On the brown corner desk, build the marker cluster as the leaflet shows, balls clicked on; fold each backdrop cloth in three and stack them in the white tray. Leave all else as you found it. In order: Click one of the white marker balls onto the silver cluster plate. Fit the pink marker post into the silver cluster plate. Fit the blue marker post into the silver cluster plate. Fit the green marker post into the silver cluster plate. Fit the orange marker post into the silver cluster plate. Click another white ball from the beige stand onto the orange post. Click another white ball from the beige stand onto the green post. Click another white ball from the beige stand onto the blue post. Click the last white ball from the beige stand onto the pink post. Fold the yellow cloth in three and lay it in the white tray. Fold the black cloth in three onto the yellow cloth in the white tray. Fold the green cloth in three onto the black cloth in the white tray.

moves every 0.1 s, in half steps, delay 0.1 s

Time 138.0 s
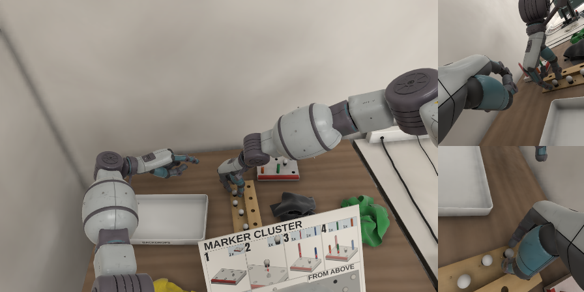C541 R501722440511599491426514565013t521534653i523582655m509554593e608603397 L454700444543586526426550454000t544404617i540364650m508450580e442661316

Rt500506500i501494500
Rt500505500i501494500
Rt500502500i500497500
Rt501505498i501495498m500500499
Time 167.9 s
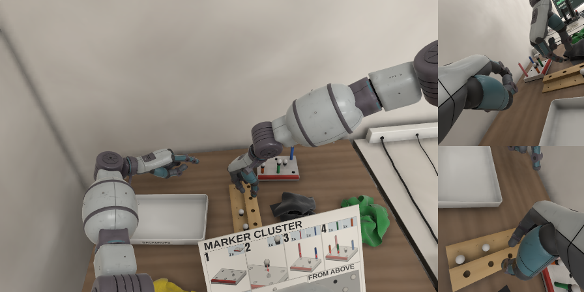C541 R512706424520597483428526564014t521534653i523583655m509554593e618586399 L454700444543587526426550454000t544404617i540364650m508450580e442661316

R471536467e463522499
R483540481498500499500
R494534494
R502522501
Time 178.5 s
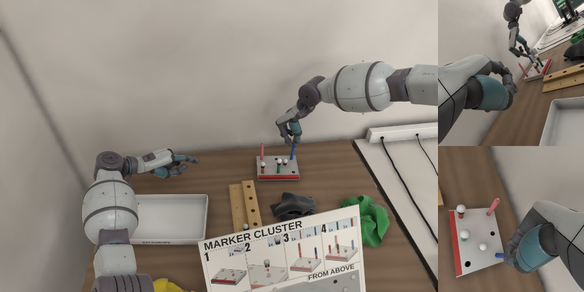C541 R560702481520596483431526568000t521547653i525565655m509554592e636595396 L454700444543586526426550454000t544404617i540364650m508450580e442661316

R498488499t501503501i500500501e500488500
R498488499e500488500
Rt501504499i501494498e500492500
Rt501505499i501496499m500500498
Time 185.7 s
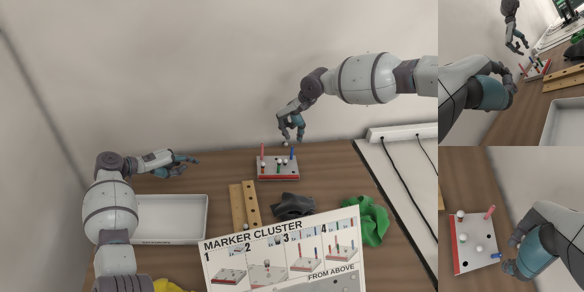C541 R560693482520597486429524566018t520531653i524584656m509554592e639590396 L454700444543586526426550454000t544404617i540364650m508450580e442661316

R503502511514476504500t500501500
R502504513516474505500i499499500e516510496
R500504512516474505500
R503504511515476506500t500501501i500499500
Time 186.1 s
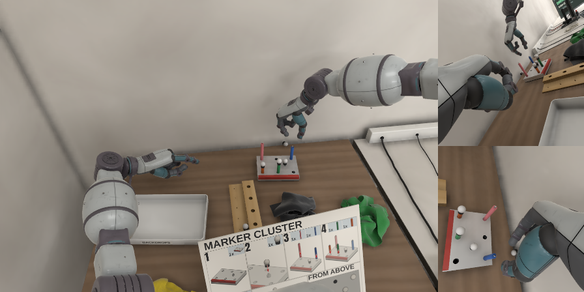C541 R560693485519598500418516555019t521531653i523585655m509554592e643592395 L454700444543586526426550454000t544404617i540364650m508450580e442661316

R503504511515476506500i500499500
R505506512516476505500
R503506511514474504500t500501500
R502504513515474506500
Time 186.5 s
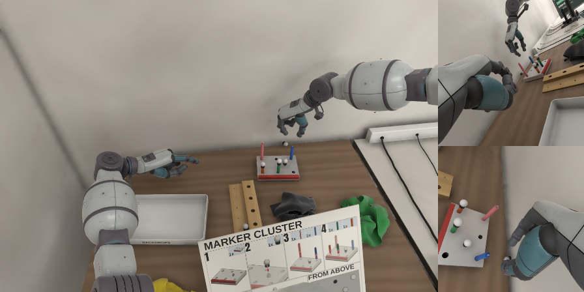C541 R561694488514598514409507541017t521531654i523584655m509554592e647597393 L454700444543586526426550454000t544404617i540364650m508450580e442661316

R503506511515476506500
R505506512516476505500
R503504511516476505500
R504506514516474505500
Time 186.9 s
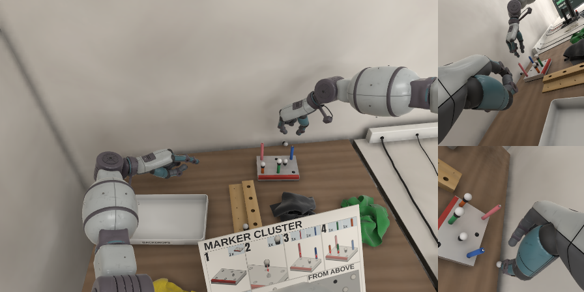C541 R561695491507596526403501524017t521532653i523584655m509554592e650604391 L454700444543586526426550454000t544404617i540364650m508450580e442661316

R504508514515474506500
R503514515513476505500
R503524518514480504500e491538492
R500534521514484504500e481540493
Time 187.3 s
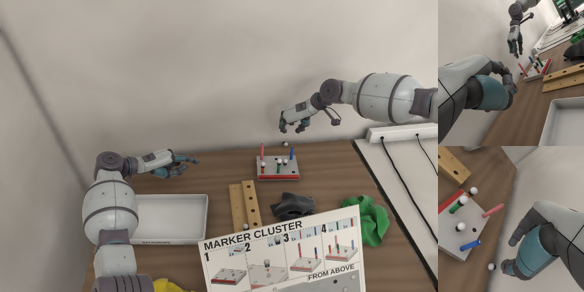C541 R562696494498593537400495506017t521532653i523584655m509554592e651612389 L454700444543587526426550454000t544404617i540364650m508450580e442661316

R499542525514486504500e472548493
R496548526513488505500e465556493
R498554527514490504500e460556493
R499554525512492503500e456550493
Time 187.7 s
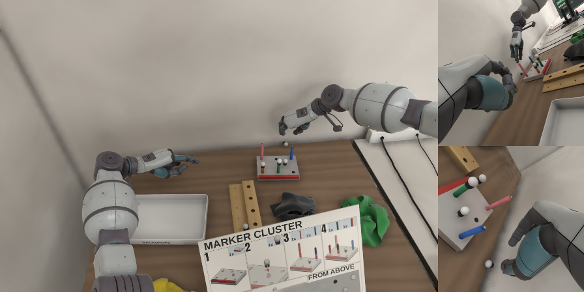C541 R561704499491589545400492495017t521532653i523584655m509554592e645622388 L454700444543587526426550454000t544404617i540364650m508450580e442661316

R500552521508494502500e449540496
R499550513
R498544508
R499526506
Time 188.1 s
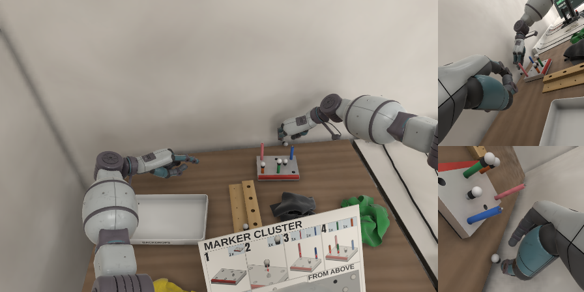C541 R561715504487586549401491489017t521532653i523584655m509554592e635631387 L454700444543587526426550454000t544404617i540364650m508450580e442661316

hold
hold
hold
R500502500
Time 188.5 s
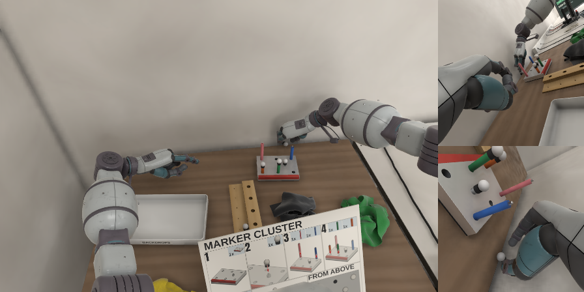C541 R561719504487586549401491490017t521532653i523584655m509554592e631633387 L454700444543586526426550454000t544404617i540364650m508450580e442661316

hold
hold
R499502502
R501504503t501501500
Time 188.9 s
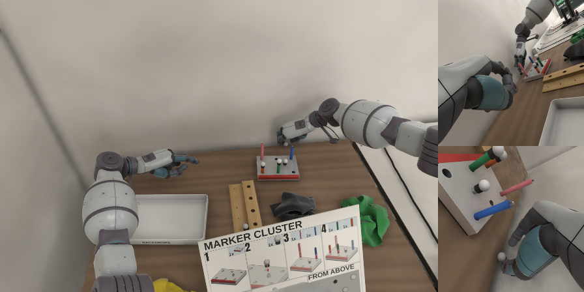C541 R561719504487586550401491490017t521532653i523584655m509554592e631633387 L454700444543586526426550454000t544404617i540364650m508450580e442661316

R500510504t500501500
R499514506
R498516508t500501500i500499500
R499514509
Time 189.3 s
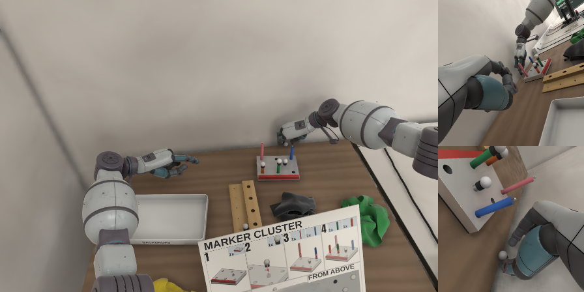C541 R561721505487586549401491490016t521533653i523584655m509554592e627634387 L454700444543587526426550454000t544404617i540364650m508450580e442661316

R499512506
R501514503
R500512500
R499510502
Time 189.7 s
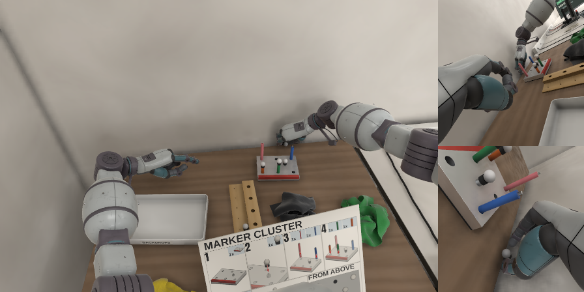C541 R561724506487586549401491490015t521533653i523583655m509554592e621635387 L454700444543587526426550454000t544404617i540364650m508450580e442661316

hold
hold
hold
R500504500
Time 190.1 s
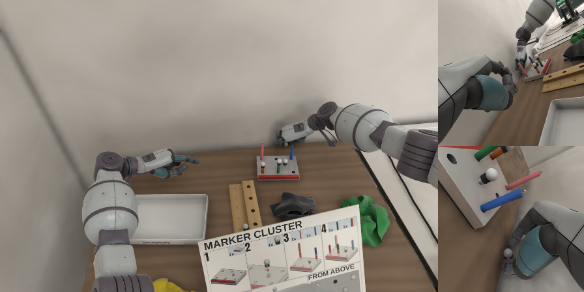C541 R561724507488586550401491490014t520534653i523583655m509554592e620635387 L454700444543586526426550454000t544404617i540364650m508450580e442661316

Rt502499500
hold
Rt502501500i500498500
Rt501504500i500495500
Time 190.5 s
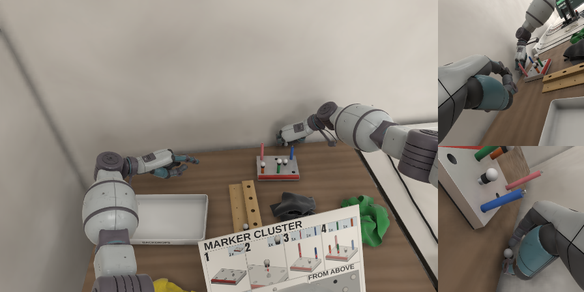C541 R561724506488586550401492490014t520534653i523583655m509554592e620635387 L454700444543586526426550454000t544404617i540364650m508450580e442661316

Ri500495500
R500502500t501505500i500495500
Rt502504500i501495500
Rt502504500i501495500
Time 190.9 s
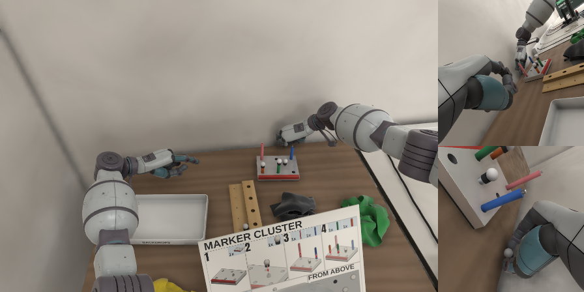C541 R561725506488586550401492490008t520537653i523577655m509554592e620635387 L454700444543586526426550454000t544404617i540364650m508450580e442661316

Rt502505500i501495500
Rt502501500i500499500
Rt502504499i501495498m500500499
Rt502507498i501492497m500499496
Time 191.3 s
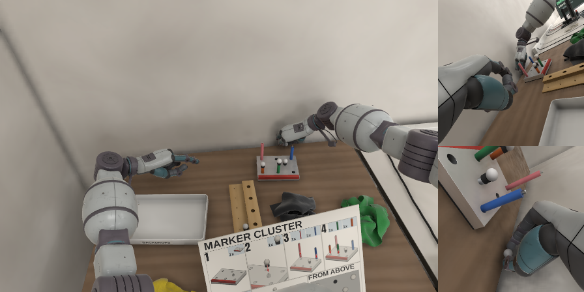C541 R560724506487586550401491490005t520539653i524575656m509554592e620635387 L454700444543586526426550454000t544404617i540364650m508450580e442661316

hold
Rm500500496
Rm500500496
Rm500500496
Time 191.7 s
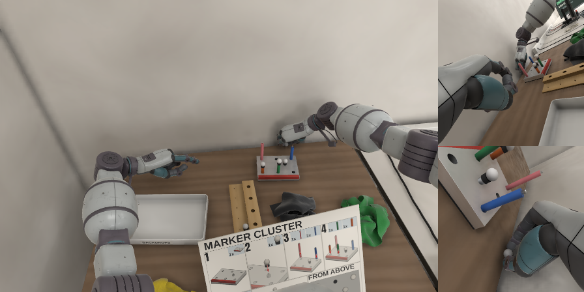C541 R561725506487586550401491490004t520539653i524573655m509554588e620635387 L454700444543586526426550454000t544404617i540364650m508450580e442661316

Rm500500496
hold
Rm500500496
hold
hold
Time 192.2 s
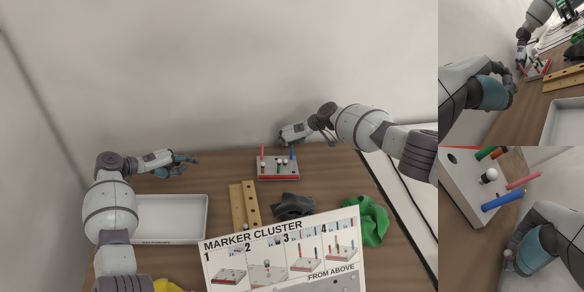C541 R561725506487586550401491490004t520539653i524573655m509554583e620635387 L454700444543586526426550454000t544404617i540364650m508450580e442661316

R500496500t502507498m500501498
R500492500
R501488498i501494499m500502499
R500488496t501504499i500497499m500501501
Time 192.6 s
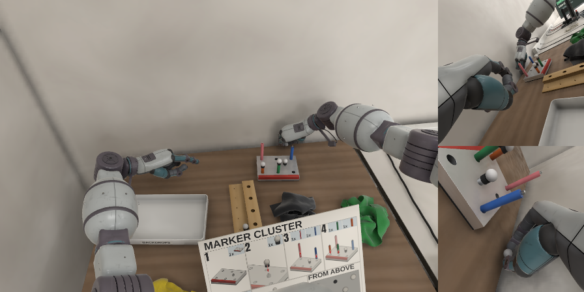C541 R561724506488586550401491490004t520539653i524573655m509555579e622635387 L454700444543586526426550454000t544404617i540364650m508450580e442661316

R500490493m500500503
R500490493m500499504
R500490496m500499504
R500488496
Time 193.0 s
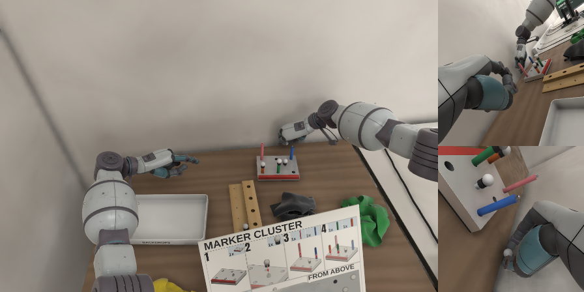C541 R561722505488586550401491490005t521539653i524574655m509555582e627635386 L454700444543586526426550454000t544404617i540364650m508450580e442661316

R502482492
R502476489
R500470488e541480501
R500470488e538478502
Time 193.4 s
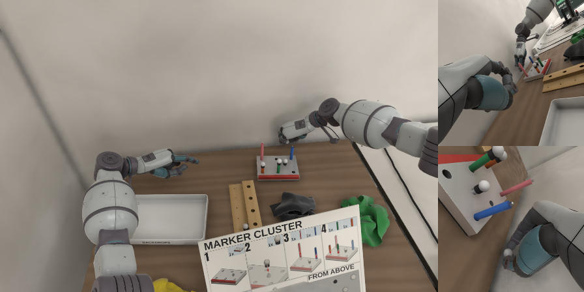C541 R561719504488586550401492490004t521540653i524574655m509555584e633633386 L454700444543586526427550454000t544404617i540364650m508450580e442661316

R501472487e538480499
R500474488
R501482494
hold
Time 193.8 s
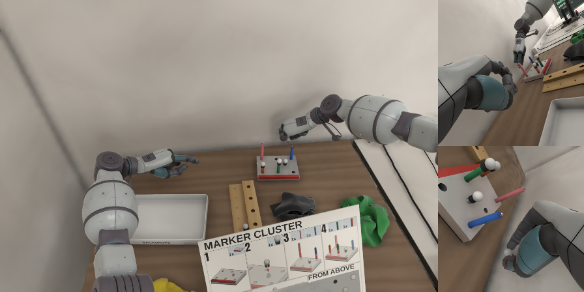C541 R561712501488586550401492490004t521540653i524574655m509555584e641629386 L454700444543586526427550454000t544404617i540364650m508450580e442661316

hold
hold
R500490496498502499500
R501482491494506499500
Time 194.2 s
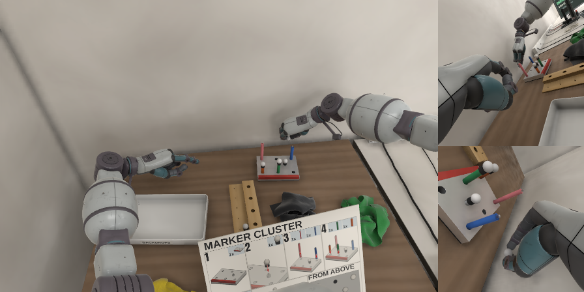C541 R561711501487586550401491490004t521540653i524574655m509555584e641628386 L454700444543586526426550454000t544404617i540364650m508450580e442661316

R502468485490508497500
R502464480488510497500
R502458480488512497500
R503460479486512496500t500504499i501495499e524446510
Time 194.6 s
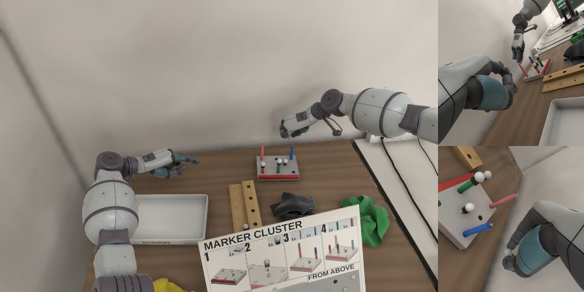C541 R561706498491589545400493496004t521540653i524574655m509555584e646623387 L454700444543586526426550454000t544404617i540364650m508450580e442661316

R500460479486512496500t500505499i501494499
R502460480486512496500i501493499m500500499
R500470479485514498500t500506499i501493498m500501498
R500474484484516500500i501494498m500501497
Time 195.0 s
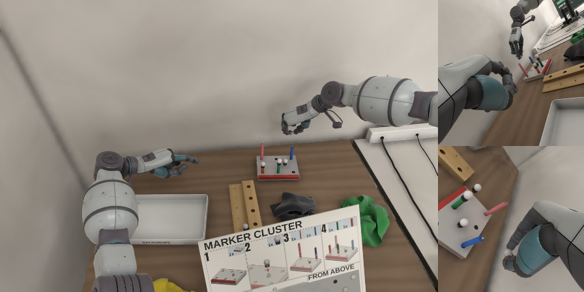C541 R562698494497592538400495504004t520539653i524574655m509555584e651612389 L454700444543586527426550455000t544404617i540364650m508450580e442661316

R501482487483520502500i501494498
R501490487482522503500t501508498i501494498m500500498
R500492488482522503500t502507498
R500492488482522503500m500500498
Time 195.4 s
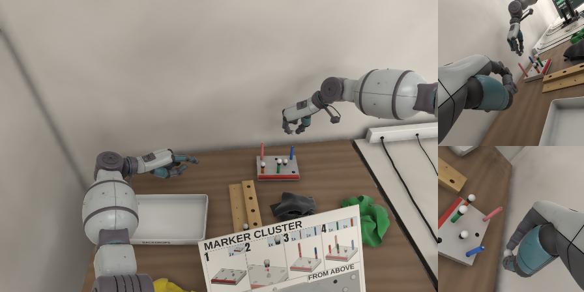C541 R562694490501597526402496519005t520539653i524573655m509556581e653606389 L454700444543586526426550454000t544404617i540364650m508450580e442661316

R500492488482524503500t501505499i500495499m500500499e499472506
R502492489482524503500t500503499i500497499m500500502
R502492489482522503500t501504499i501496499m500499503
R501494487482522503500m500499503
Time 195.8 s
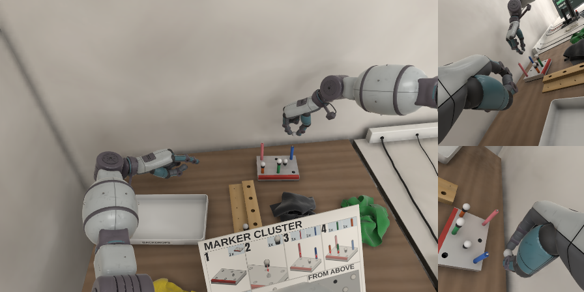C541 R562692487502599513407497536005t520539653i524574655m509555580e653601390 L454700444543586526426550454000t544404617i540364650m508450580e442661316

R501496487482524503500m500499503
R503494488482524503500
R502492489482522503500
R503494488482522503500
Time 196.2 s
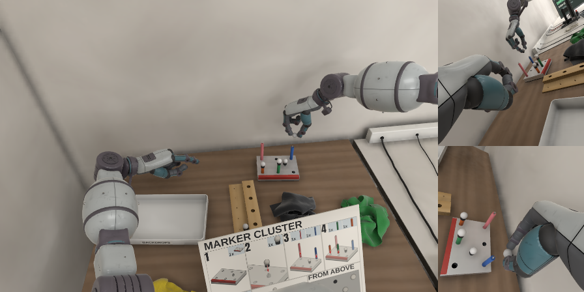C541 R563691484500600500414500551004t520539653i524574655m509554584e653598391 L454700444543586526426550454000t544404617i540364650m508450580e442661316

R502494489482522503500
R502494492482524503500e498482503
R501498494483522506500e499488502
R502502497485520510500
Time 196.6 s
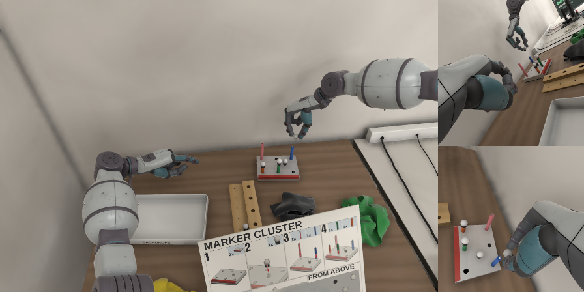C541 R563690481496599487423506564004t520539653i524574655m509554585e653596391 L454700444543586526426550454000t544404617i540364650m508450580e442661316

R504504500484520511500
R504504505483520513500
R502504504485520514500
R502506504485520514500
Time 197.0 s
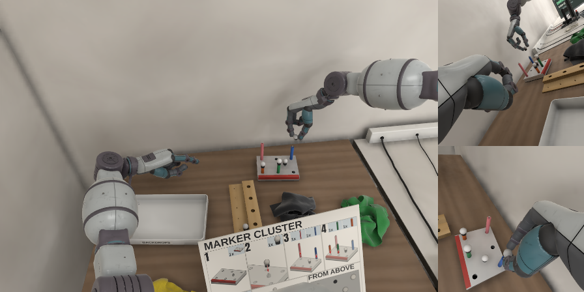C541 R563690480488597477432508573004t520539653i524574655m509554585e654597391 L454700444543586526426550454000t544404617i540364650m508450580e442661316

R502506504485522514500
R503506502485522514500
R503506502485520514500
R505506503485520514500
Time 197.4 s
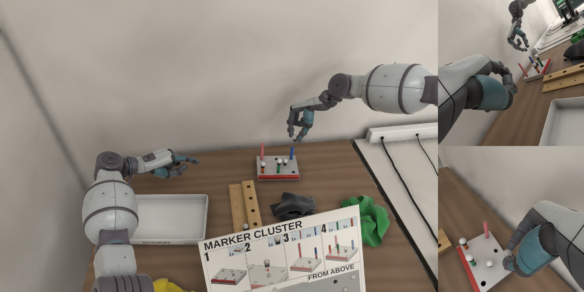C541 R563691480472591469444511582004t520539653i524574655m509554585e655601390 L454700444543586526426550454000t544404617i540364650m508450580e442661316

R503508502483520513500
R502506501483520513500e502510497
R501506503485520514500
R503506502485520514500
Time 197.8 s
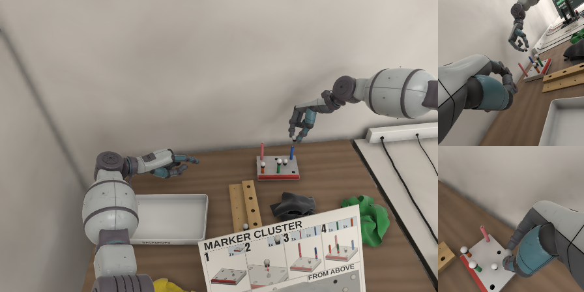C541 R563692481461584464453516587004t520539653i524574655m509554585e656604389 L454700444543587526426550454000t544404617i540364650m508450580e442661316

R504510500483522513500
R502508501485520514500
R500516500488516512500
R502524501490512508500
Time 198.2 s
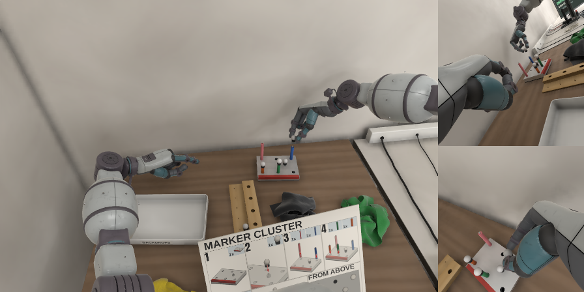C541 R563693481445574461466523591004t520539653i524574655m509554585e657608387 L454700444543586526426550454000t544404617i540364650m508450580e442661316

R499524502
R500522500
R498514499
hold
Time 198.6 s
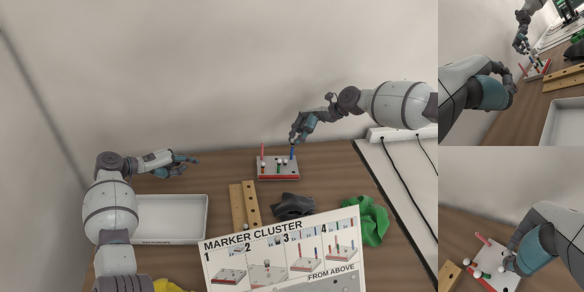C541 R563698481441570461470526592004t520539653i524574655m509554585e656612387 L454700444543587526426550454000t544404617i540364650m508450580e442661316

hold
hold
R503504499502500504500
R503506502503500506500
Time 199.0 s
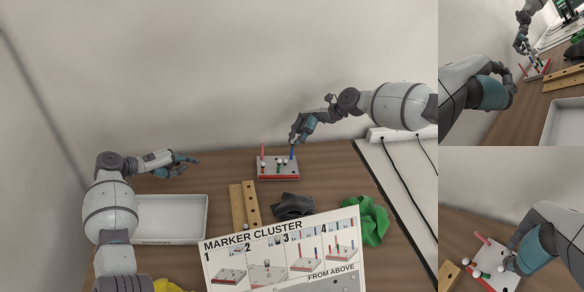C541 R563698481441570461470525592004t520539653i524574655m509554585e656612387 L454700444543586526426550454000t544404617i540364650m508450580e442661316

R506508501504500509500
R503504502504500509500
R504508500503500506500
R502506501504500505500
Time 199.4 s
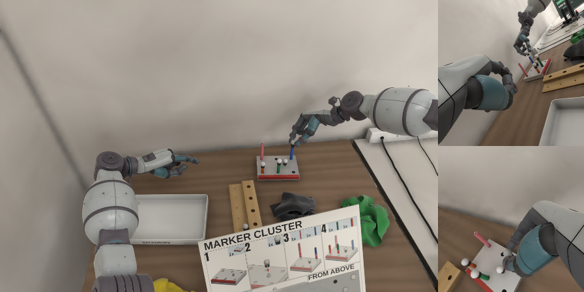C541 R564699482437568463468521592004t520539653i524574655m509554585e657616385 L454700444543587526426550454000t544404617i540364650m508450580e442661316

hold
hold
hold
hold
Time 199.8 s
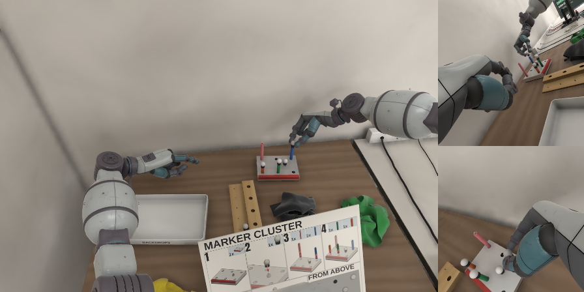C541 R564700482436568464468519593004t520539653i524574655m509554585e658618384 L454700444543586526426550454000t544404617i540364650m508450580e442661316

hold
R499502502
hold
R500504500
R500504500
R500506500e496498502
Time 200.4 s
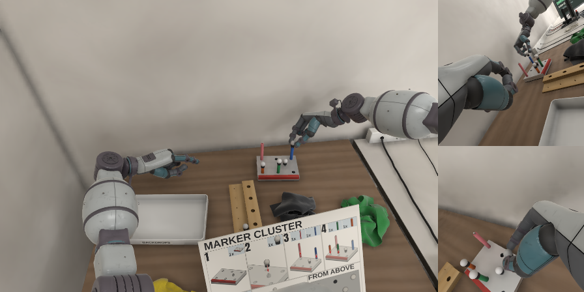C541 R564700482436568464468519593004t520539653i524574655m509554585e658619384 L454700444543587526426550454000t544404617i540364650m508450580e442661316

hold
hold
hold
Rt501503499i500497499
Rt500501500i500499500
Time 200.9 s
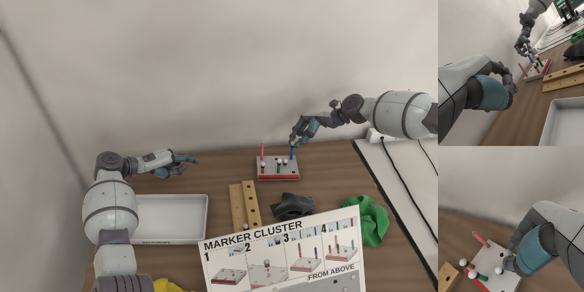C541 R564701482436568464468519593004t520539653i524574655m509554585e657618384 L454700444543586526426550454000t544404617i540364650m508450580e442661316

Rt500499500i500501500
hold
Rt500499500i500501500
Rt500499500i500501500
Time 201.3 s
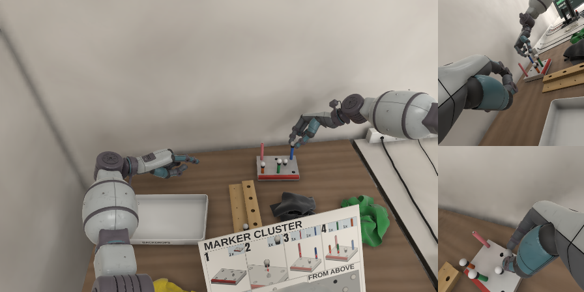C541 R564701482436568464468519593006t520538653i524575655m509554585e657618384 L454700444543586526426550454000t544404617i540364650m508450580e442661316

Rt500497500i500503500
Rt501494500i499508500m500500502
Rt501495500m500500505
Rt501498500m499500506
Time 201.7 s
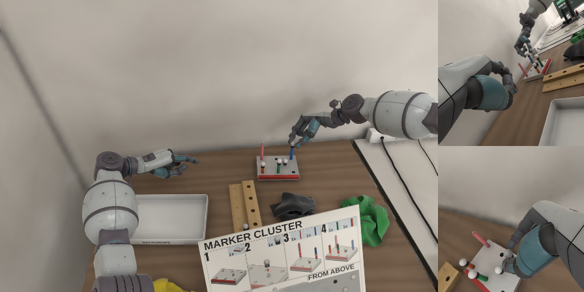C541 R564701482436568464468519593011t520535653i524578655m509554585e657618384 L454700444543586526426550454000t544404617i540364650m508450580e442661316

Rm499500503
Rm500500503
hold
hold
Rm500501501
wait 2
